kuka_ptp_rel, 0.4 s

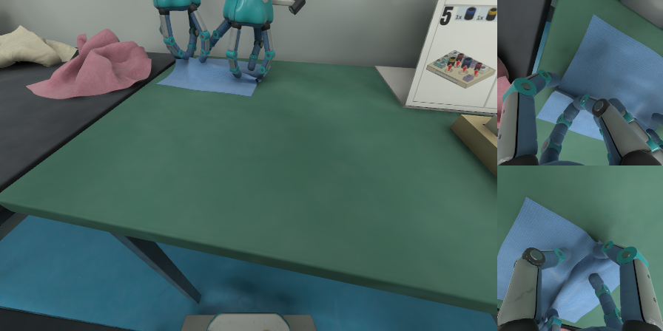R joints 85 7 -62 39 76 -85 -102, 572 7 800, 0 8 -100, -86 51 4, 36, tips 0 -25 123, 29 0 123, 0 25 123, -98 0 107. L joints 86 24 -73 45 -91 84 7, 611 127 815, 0 -3 -100, 86 -52 1, 0, tips 0 -2 121, 40 0 123, 0 -10 119, -35 0 123. Torso joints 351. Base. Head 0 46. Camera 159 0 942, 69 0 -72, 0 -100 0

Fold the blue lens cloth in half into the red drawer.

R: PTP_REL {A1 -0.51, A2 -0.37, A3 -0.15, A4 -0.53, A5 -0.32, A6 0.61, A7 -0.30}
R: GRIP(36.1)
